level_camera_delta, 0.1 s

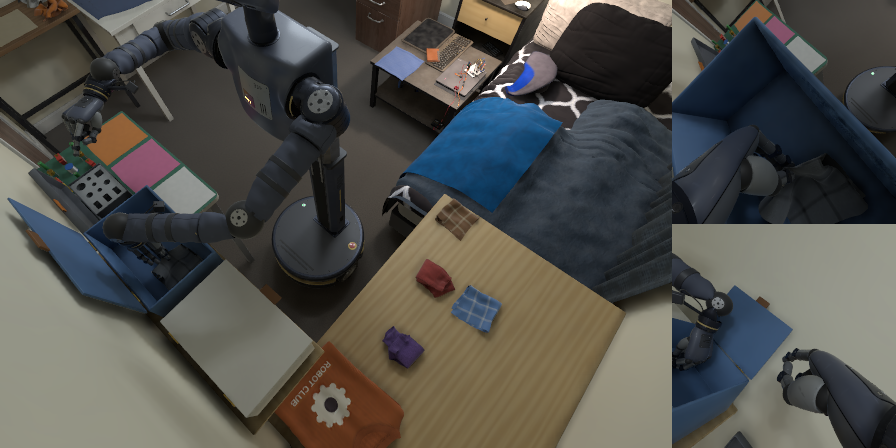R -725 796 644, -17 79 -59, -21 -62 -76, 0, tips 32 78 95, 29 109 121, 5 40 64, -10 37 59, -22 37 54. L -547 997 387, 34 88 -32, 66 -47 -59, 0, tips 15 -40 125, 22 -52 126, 5 -50 125, -13 -47 121, -28 -49 109. Base. Camera 1310, -3 90 44, 100 3 0

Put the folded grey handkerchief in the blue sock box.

R500500500t500500500m500500500r500500500l500500500 L498508502500500500500t505464481i496521490m499509494r500500500l500500500 B500500500
